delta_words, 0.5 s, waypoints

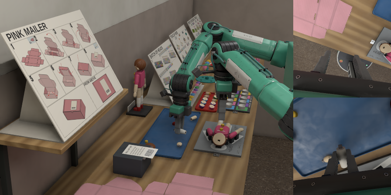R 147 721 1579, -1 100 0, 51 0 86, 19. L 256 517 1272, 1 100 0, 11 0 99, 54. Base. Camera 773, 0 34 94, 100 -1 0

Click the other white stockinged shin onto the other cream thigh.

R right 105 up 32 away 51 ccw 47 close 19 L right 1 away 1 B500500500
